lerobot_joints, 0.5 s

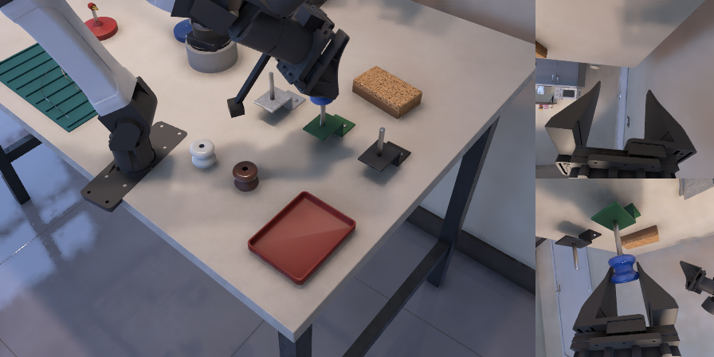R joints 31 -24 139 15 70 -16, 305 -100 109, 44 66 -61, -83 56 0, 38. L joints -3 -56 151 30 84 -11, 285 304 112, 81 -6 -58, 14 99 10, 75. Camera 614 -704 636, -40 55 -73, 84 53 -5
{"right_j1.pos": 31.0, "right_j2.pos": -24.2, "right_j3.pos": 139.3, "right_j4.pos": 15.4, "right_j5.pos": 70.4, "right_j6.pos": -16.2, "right_grip.pos": 50, "left_j1.pos": -3.1, "left_j2.pos": -55.6, "left_j3.pos": 151.1, "left_j4.pos": 30.3, "left_j5.pos": 84.3, "left_j6.pos": -11.2, "left_grip.pos": 100}

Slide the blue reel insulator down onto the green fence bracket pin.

{"right_j1.pos": 31.0, "right_j2.pos": -21.9, "right_j3.pos": 139.3, "right_j4.pos": 14.7, "right_j5.pos": 70.6, "right_j6.pos": -16.2, "right_grip.pos": 37, "left_j1.pos": -3.1, "left_j2.pos": -55.6, "left_j3.pos": 151.1, "left_j4.pos": 30.3, "left_j5.pos": 84.3, "left_j6.pos": -11.2, "left_grip.pos": 100}
